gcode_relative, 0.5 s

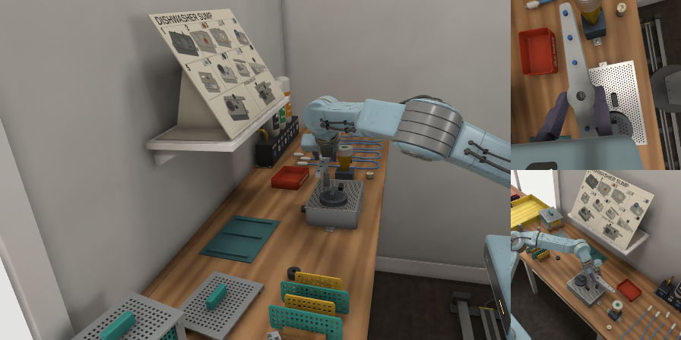R 592 -157 156, -1 -59 -81, -100 0 1, 39. Camera 408 931 572, 34 -86 -37, -94 -33 -9

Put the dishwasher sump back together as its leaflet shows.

G91 G1 X-0.9 Y-0.1 Z-15.3 A-0.3 B-0.6 C0.0 S33.5
